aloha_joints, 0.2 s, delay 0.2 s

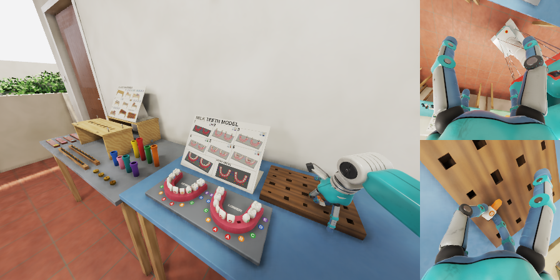R joints -13 14 26 105 10 -77 111, 291 -559 863, 29 -29 -91, -71 -71 0, 15, tips 0 -14 123, 86 0 116, 0 14 124, -86 0 116. L joints 101 39 -52 94 -71 113 -7, 391 90 1364, 0 0 -100, 0 -100 0, 126, tips 0 73 123, 73 0 123, 0 -73 123, -73 0 123. Torso joints 619. Base. Head -29 23. Camera 157 -44 1249, 81 -44 -39, -48 -88 0
[1.758, 0.686, -0.916, 1.638, -1.238, 1.971, -0.130, 1.00, 0.000, 0.073, 0.123, 0.073, 0.000, 0.123, 0.000, -0.073, 0.123, -0.073, 0.000, 0.123, -0.230, 0.248, 0.449, 1.833, 0.174, -1.336, 1.939, 0.12, 0.000, -0.014, 0.123, 0.086, 0.000, 0.116, 0.000, 0.014, 0.124, -0.086, 0.000, 0.116, 0.619, 0.000, 0.000, 0.000, -0.498, 0.401]

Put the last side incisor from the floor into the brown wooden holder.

[1.757, 0.686, -0.916, 1.638, -1.238, 1.971, -0.131, 1.00, 0.000, 0.073, 0.123, 0.073, 0.000, 0.123, 0.000, -0.073, 0.123, -0.073, 0.000, 0.123, -0.197, 0.243, 0.470, 1.830, 0.193, -1.454, 1.977, 0.00, 0.000, -0.009, 0.121, 0.087, 0.000, 0.116, 0.000, 0.007, 0.121, -0.086, 0.000, 0.116, 0.619, 0.000, 0.000, 0.000, -0.498, 0.402]
